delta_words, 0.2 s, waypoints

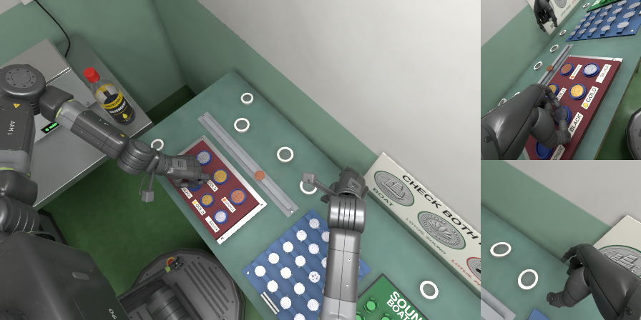R 177 829 268, -18 97 16, 65 0 76, 48, tips 15 4 124, 15 90 124, 6 43 74, -10 40 66, -21 39 59. L -222 893 308, 1 100 -7, -99 0 -17, 15, tips 17 -25 107, 17 -67 108, 6 -44 68, -10 -41 61, -22 -40 55. Base. Camera 911, -8 92 39, 100 9 0

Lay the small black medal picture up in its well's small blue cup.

R right 0t500500500i500500500m500500499r500500500l500500500 L right 1 up 2 open 2t500502500i500499500m500500499r500499499l501500500
